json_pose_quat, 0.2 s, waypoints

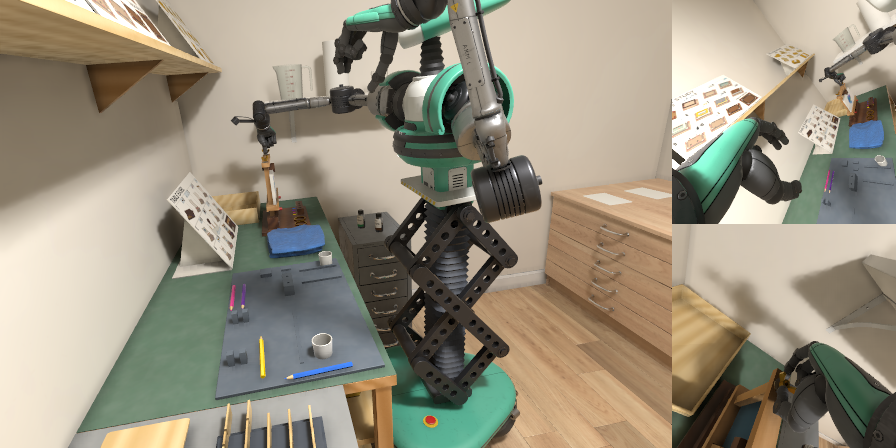R 481 -674 1048, -7 -6 -100, -8 -99 6, 3, tips 17 33 106, 19 58 108, 7 45 63, -10 43 56, -22 42 51. L 301 303 1326, 30 -40 -87, -51 71 -50, 57, tips 15 -11 124, 23 -83 126, 6 -82 126, -10 -40 66, -21 -39 59. Base. Camera 488 1039 1315, -16 -93 -34, -98 19 -8
{"right": {"position": [0.481, -0.674, 1.048], "rotation": [0.031, 0.998, -0.040, -0.032], "gripper": 0.003, "thumb": [0.017, 0.033, 0.106], "index": [0.019, 0.058, 0.108], "middle": [0.007, 0.045, 0.063], "ring": [-0.010, 0.043, 0.056], "little": [-0.022, 0.042, 0.051]}, "left": {"position": [0.301, 0.303, 1.326], "rotation": [0.083, -0.298, 0.920, -0.242], "gripper": 0.057, "thumb": [0.015, -0.011, 0.124], "index": [0.023, -0.083, 0.126], "middle": [0.006, -0.082, 0.126], "ring": [-0.010, -0.040, 0.066], "little": [-0.021, -0.039, 0.059]}, "base": [0.000, 0.000, 0.000]}

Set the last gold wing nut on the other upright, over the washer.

{"right": {"gripper": 0.006, "thumb": [0.017, 0.031, 0.106], "index": [0.019, 0.060, 0.108], "middle": [0.007, 0.044, 0.063]}, "left": {"position": [0.300, 0.303, 1.326], "little": [-0.021, -0.040, 0.059]}}
